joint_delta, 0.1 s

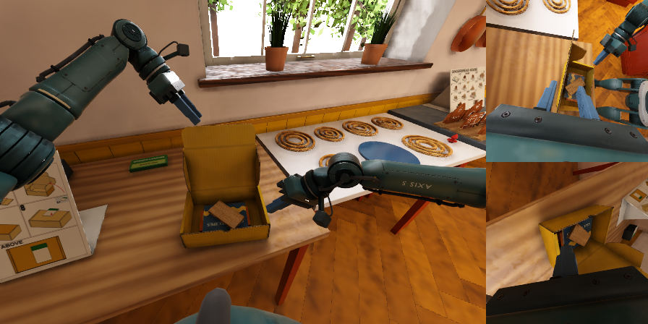R joints 81 64 -94 122 -88 43 -132, 414 -128 121, 21 61 -76, -15 79 60, 0. L joints 94 15 -62 45 106 -99 130, 586 59 323, -10 -57 -81, -99 0 13, 39. Torso joints 373. Base. Head -7 37. Camera 115 -11 515, 79 -10 -60, -12 -99 0

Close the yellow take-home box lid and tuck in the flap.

R476490490488478479497500 L470488496519490528513470 B500500500
